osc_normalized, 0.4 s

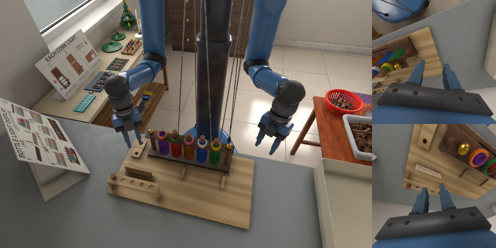R 494 -181 195, 23 18 -96, -59 81 1, 30. L 397 289 198, 18 -10 -98, 48 88 0, 46. Base. Camera 936 157 855, -65 -20 -74, -26 96 -3

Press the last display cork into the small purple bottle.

[0.401, -0.284, -0.271, -0.022, 0.027, -0.405, 0.37, 0.000, 0.000, 0.000, 0.000, 0.000, 0.000, 0.03, 0.000, 0.000, 0.000]
